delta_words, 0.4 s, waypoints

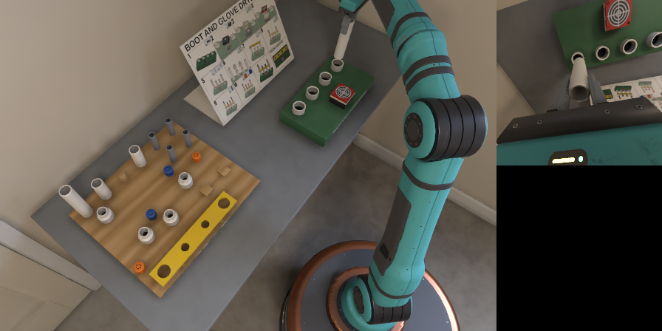R 321 760 951, 0 100 0, -61 0 -79, 32. Base. Camera 989, 0 87 50, 100 0 0

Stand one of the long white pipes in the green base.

R right 5 down 11 away 4 tipaway 0 close 10 B500500500
